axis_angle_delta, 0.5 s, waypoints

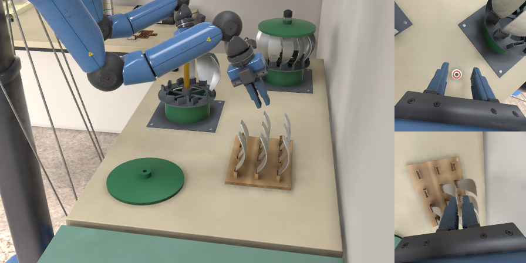R 626 -144 172, 43 -9 -90, 88 -18 44, 13. L 461 325 102, 24 -44 -86, -87 -50 1, 46. Base. Camera 424 -1307 750, 2 87 -50, 100 -3 -1

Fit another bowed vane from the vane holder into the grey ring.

right position: 0.9 -0.7 -3.9; rotation: -0.24 -0.25 -0.94 0.9
left position: 0.0 0.0 0.0
